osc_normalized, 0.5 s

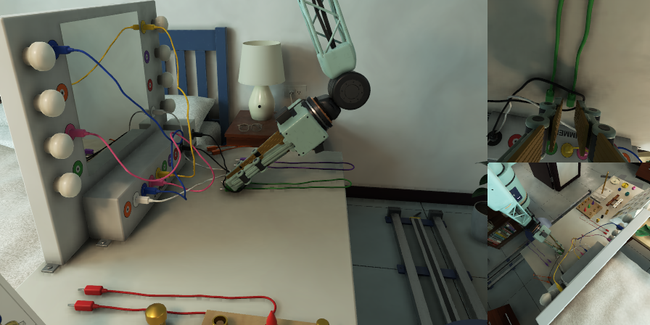R 768 -17 35, 75 16 -64, -21 98 0, 21. Camera 585 869 479, 17 -90 -41, -98 -17 -2

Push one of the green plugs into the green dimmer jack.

[0.002, -0.001, -0.027, 0.001, -0.002, 0.014, 1.00]
